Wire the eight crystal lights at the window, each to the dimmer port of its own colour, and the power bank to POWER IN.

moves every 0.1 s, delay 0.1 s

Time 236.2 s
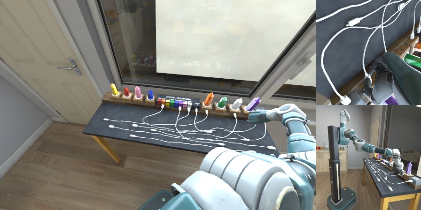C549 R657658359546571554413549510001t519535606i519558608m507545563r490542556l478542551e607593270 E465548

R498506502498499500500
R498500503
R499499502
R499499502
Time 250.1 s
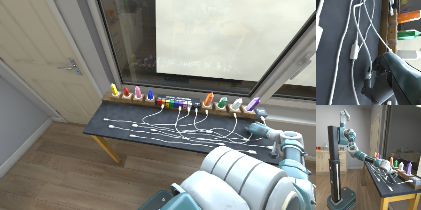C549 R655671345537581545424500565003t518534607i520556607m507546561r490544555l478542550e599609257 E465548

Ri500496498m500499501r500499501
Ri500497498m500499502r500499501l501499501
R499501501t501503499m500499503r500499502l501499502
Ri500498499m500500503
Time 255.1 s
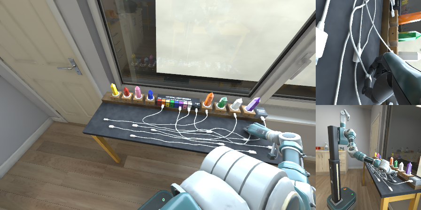C549 R653672344537581545424500565001t518535606i518558607m507544572r490540564l478539558e599609255 E465548

Rm500500497r500500497
Rt502522486i505478485m500500497r500500497l501501498
R499500500i505478484m500500497r500500497l500500498
Rt502522485m500500497r500500497l500500498
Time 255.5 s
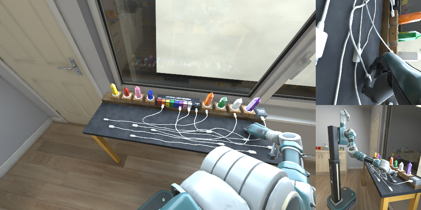C549 R654672344537581545424500565000t519535606i518558608m507544568r490540561l479540555e599609255 E465548

hold
Rm500500497r500501497l500501498
hold
hold
R498489501500500499500m500501498r499501498l500501498
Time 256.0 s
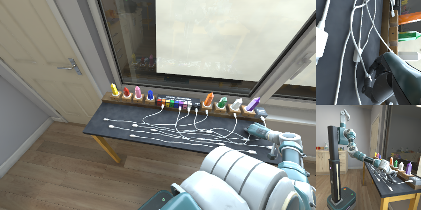C549 R654672344537581545424500565000t519535606i518558608m507544564r490541557l479541553e599609255 E465548

R498478501500499498500
R499471500499494494500
R499472500497488490500
R499472502496485487500
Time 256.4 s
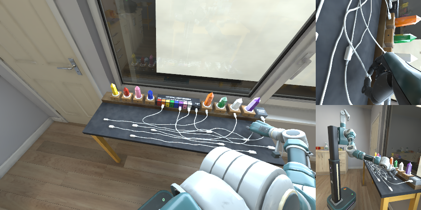C549 R654663344540579546419507559001t519535606i518558608m507545563r490542556l478542551e601606251 E465548

R499472504495485486500
R500473507495485486500
R501476510496485486500
R503483514496485486500
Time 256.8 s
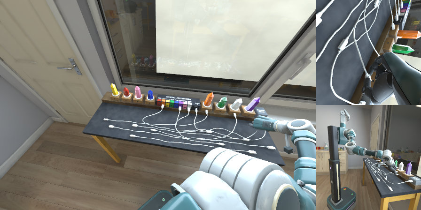C549 R654652347545573551412526540001t519535606i518558608m507545563r490542556l478542551e606599251 E465548

R504489516495485486500
R504494517495485486500
R503496516496486487500
R502497515497491491500
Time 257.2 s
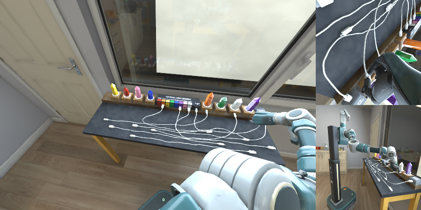C549 R657649354547567557413547518001t519535606i518558608m507545563r490542556l478542551e608594258 E465548

R501498515498495495500
R501499510
hold
R498499499
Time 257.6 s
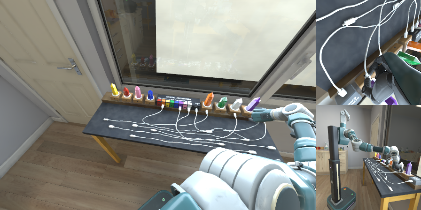C549 R657649357548567557414549515001t519535606i518558608m507545563r490542556l478542551e609593262 E465548

hold
hold
R498504501500499500500
R498508503500498500500
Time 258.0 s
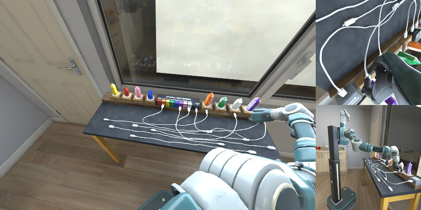C549 R657649357548567558414549515001t519535606i518558608m507545563r490542556l478542551e609593263 E465548

R497511504499497500500
R497511503499497500500
R497511503499497500500
R497510503499498500500t501522485i505477482r500501500
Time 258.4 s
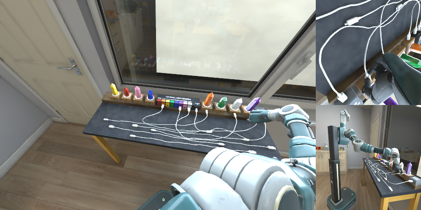C549 R657654359545567559413549511001t519535606i518558608m507545563r490542556l478542551e608594266 E465548

R497510503499498500500
R497511503499497500500
R497510503499497500500
R498508502499497500500
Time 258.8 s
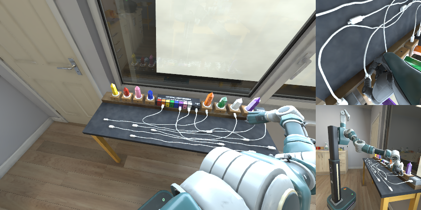C549 R656659360543568560413549507001t518536606i519558609m507545563r490542556l478542551e606595271 E465548

R498505501
hold
hold
hold
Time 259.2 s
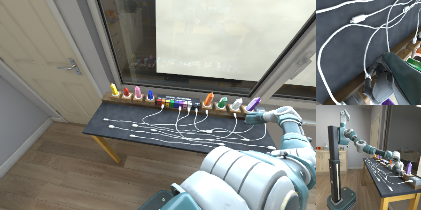C549 R656660361542568560413549505001t518536606i519558609m507545563r490542556l478542551e606595272 E465548

hold
hold
R498499498
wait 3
R499499501502503499500
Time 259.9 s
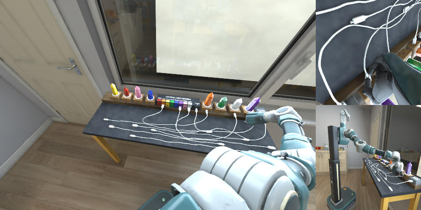C549 R656660361542568560413549506001t518536606i519558609m507545563r490542556l478542551e606595272 E465548

R499499503504505499500
R499499503504504499500
R499498504
R499499503
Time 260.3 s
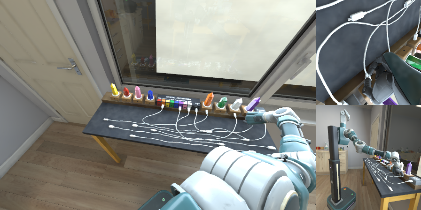C549 R656660362546565560414549512001t518536606i519558609m507545563r490542556l478542551e605597271 E465548

R498499503
R498499502
R498498503
R499498502
